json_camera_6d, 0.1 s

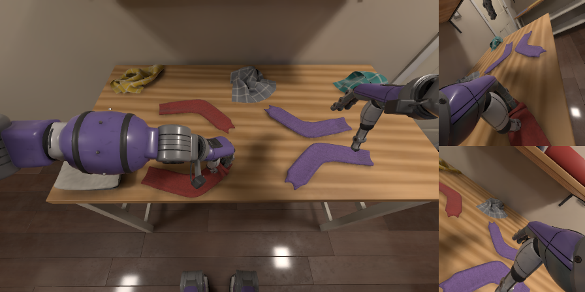R 294 -50 418, 0 54 84, 1 -84 54, 96, tips 15 -12 123, 21 106 124, 4 106 125, -13 107 122. L 6 60 546, 1 54 84, -81 50 -30, 21, tips 15 -24 125, 21 -60 126, 4 -60 125, -12 -60 122. Base. Head 0 57. Camera 1307, 0 -54 -84
{"right": {"position": [0.294, -0.050, 0.418], "rotation": [-1.000, -0.006, 0.001, 0.006, -0.841, 0.541], "gripper": 0.096, "thumb": [0.015, -0.012, 0.123], "index": [0.021, 0.106, 0.124], "middle": [0.004, 0.106, 0.125], "ring": [-0.013, 0.107, 0.122]}, "left": {"position": [0.006, 0.060, 0.546], "rotation": [0.586, 0.680, -0.440, -0.810, 0.501, -0.304], "gripper": 0.021, "thumb": [0.015, -0.024, 0.125], "index": [0.021, -0.060, 0.126], "middle": [0.004, -0.060, 0.125], "ring": [-0.012, -0.060, 0.122]}, "base": [0.000, 0.000, 0.000], "head": [-0.001, 0.999]}

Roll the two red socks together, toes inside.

{"right": {"position": [0.294, -0.050, 0.419], "rotation": [-1.000, -0.006, 0.001, 0.006, -0.841, 0.542], "gripper": 0.096, "thumb": [0.015, -0.012, 0.123], "index": [0.021, 0.106, 0.124], "middle": [0.004, 0.106, 0.125], "ring": [-0.013, 0.107, 0.122]}, "left": {"position": [0.006, 0.061, 0.547], "rotation": [0.586, 0.680, -0.441, -0.810, 0.502, -0.303], "gripper": 0.011, "thumb": [0.015, -0.030, 0.125], "index": [0.021, -0.055, 0.126], "middle": [0.004, -0.055, 0.125], "ring": [-0.012, -0.055, 0.122]}, "base": [0.000, 0.000, 0.000], "head": [-0.002, 0.998]}
